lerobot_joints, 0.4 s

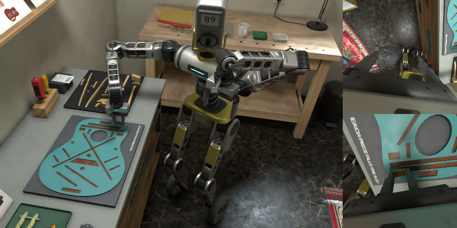R joints 78 63 -94 112 -100 79 14, 386 -274 68, -3 0 -100, 59 -81 -2, 31. L joints -11 135 39 104 138 -97 37, 341 265 425, 0 0 -100, 0 -100 0, 110. Torso joints 438. Base. Camera 1200 729 1181, -60 -48 -64, -65 76 3
{"right_j1.pos": 77.7, "right_j2.pos": 63.3, "right_j3.pos": -94.0, "right_j4.pos": 112.5, "right_j5.pos": -99.6, "right_j6.pos": 79.4, "right_j7.pos": 13.9, "right_grip.pos": 28, "left_j1.pos": -10.7, "left_j2.pos": 134.8, "left_j3.pos": 38.7, "left_j4.pos": 103.6, "left_j5.pos": 138.2, "left_j6.pos": -97.0, "left_j7.pos": 36.8, "left_grip.pos": 100, "t1.pos": 438.4, "forward.pos": 0.0, "left.pos": 0.0, "turn_left.pos": 0.0}

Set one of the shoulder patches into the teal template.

{"right_j1.pos": 75.4, "right_j2.pos": 53.5, "right_j3.pos": -94.0, "right_j4.pos": 102.8, "right_j5.pos": -98.5, "right_j6.pos": 79.2, "right_j7.pos": 19.7, "right_grip.pos": 1, "left_j1.pos": -10.6, "left_j2.pos": 134.7, "left_j3.pos": 38.7, "left_j4.pos": 103.6, "left_j5.pos": 138.3, "left_j6.pos": -97.0, "left_j7.pos": 36.9, "left_grip.pos": 100, "t1.pos": 438.5, "forward.pos": 0.0, "left.pos": 0.0, "turn_left.pos": 0.0}
